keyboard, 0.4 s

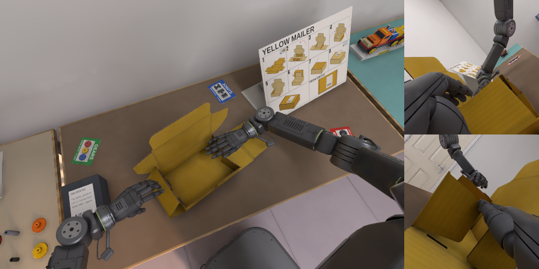R 58 778 317, -51 78 -36, -69 -62 -37, 22, tips 38 90 63, 23 121 82, 3 129 85, -15 121 83, -34 103 71. L -167 673 136, 48 81 33, -63 58 -51, 80, tips 12 7 104, 18 -85 105, 3 -85 105, -11 -86 102, -23 -85 87. Base. Camera 793, -2 89 46, 100 3 0

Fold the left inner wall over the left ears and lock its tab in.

R> a1 f1 w2 i1 j1 z3 thumb 3 -1 1 ring 0 0 -1 L> a5 f27 s3 i3 l4 x12 thumb 0 -6 1 index 0 5 1 middle 0 5 0 ring 0 6 0 little 0 6 3
